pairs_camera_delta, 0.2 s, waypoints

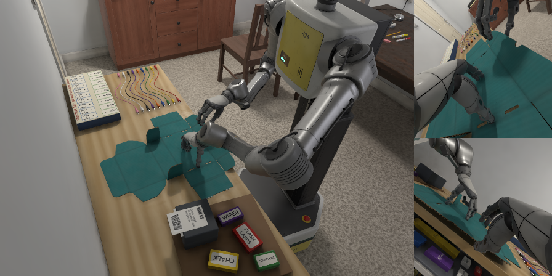R -8 -65 1320, -51 83 22, -56 -14 -81, 51, tips 13 14 134, 25 81 135, 7 81 135, -11 44 71. L -60 69 1221, -17 75 64, 53 62 -58, 99, tips 9 6 134, 26 -109 136, 7 -109 136, -11 -44 71. Base. Camera 911, 3 -72 -69

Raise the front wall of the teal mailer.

R: position x=-13 y=-11 z=-21 rotation rx=+0.0 ry=-0.2 rz=+0.1 grip=-15 thumb thumb_x=+2 thumb_y=+12 thumb_z=-1 index index_x=+0 index_y=+0 index_z=+0 middle middle_x=+1 middle_y=+0 middle_z=+0 ring ring_x=+0 ring_y=+0 ring_z=+0 | L: position x=+2 y=+6 z=+5 rotation rx=-0.5 ry=+0.5 rz=-0.6 grip=-15 thumb thumb_x=+0 thumb_y=-5 thumb_z=+1 index index_x=+0 index_y=+3 index_z=+1 middle middle_x=+0 middle_y=+3 middle_z=+0 ring ring_x=+0 ring_y=+0 ring_z=-1 | base forward=+0 left=+0 turn_left=+0.0
